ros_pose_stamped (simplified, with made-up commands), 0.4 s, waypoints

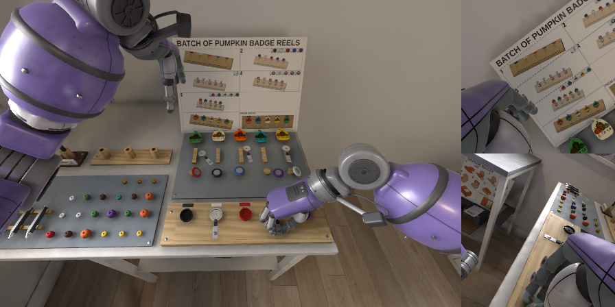R 327 -112 30, -14 3 -99, 1 100 3, 9, tips 15 34 124, 24 58 126, 6 58 125, -10 41 59. L 563 125 236, -1 0 -100, -100 0 1, 96, tips 15 12 123, 21 -106 124, 4 -106 125, -13 -107 122. Base. Head 0 50. Camera 177 0 477, 64 0 -77, 0 -100 0
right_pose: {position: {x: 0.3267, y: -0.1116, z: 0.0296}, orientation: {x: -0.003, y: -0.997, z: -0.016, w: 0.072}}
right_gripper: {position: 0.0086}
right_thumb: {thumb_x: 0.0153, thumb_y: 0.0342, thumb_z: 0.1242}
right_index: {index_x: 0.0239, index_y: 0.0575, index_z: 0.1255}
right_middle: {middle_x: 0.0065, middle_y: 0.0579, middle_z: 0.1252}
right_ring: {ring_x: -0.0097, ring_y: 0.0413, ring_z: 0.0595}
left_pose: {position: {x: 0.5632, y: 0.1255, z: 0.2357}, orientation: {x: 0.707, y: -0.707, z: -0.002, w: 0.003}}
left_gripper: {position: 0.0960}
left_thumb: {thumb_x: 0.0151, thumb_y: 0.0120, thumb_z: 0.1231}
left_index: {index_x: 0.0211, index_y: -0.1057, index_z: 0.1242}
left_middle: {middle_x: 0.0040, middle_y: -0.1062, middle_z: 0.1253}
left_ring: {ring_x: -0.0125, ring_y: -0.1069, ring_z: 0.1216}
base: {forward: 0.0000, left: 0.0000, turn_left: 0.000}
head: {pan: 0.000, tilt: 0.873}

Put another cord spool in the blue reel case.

right_pose: {position: {x: 0.3266, y: -0.1116, z: 0.0287}, orientation: {x: -0.003, y: -0.997, z: -0.017, w: 0.076}}
right_gripper: {position: 0.0094}
right_thumb: {thumb_x: 0.0152, thumb_y: 0.0328, thumb_z: 0.1244}
right_index: {index_x: 0.0239, index_y: 0.0585, index_z: 0.1257}
right_middle: {middle_x: 0.0065, middle_y: 0.0589, middle_z: 0.1252}
right_ring: {ring_x: -0.0097, ring_y: 0.0414, ring_z: 0.0594}
left_pose: {position: {x: 0.5633, y: 0.1254, z: 0.2356}, orientation: {x: 0.707, y: -0.707, z: -0.002, w: 0.003}}
base: {forward: 0.0000, left: -0.0001, turn_left: 0.000}
head: {pan: 0.001, tilt: 0.873}
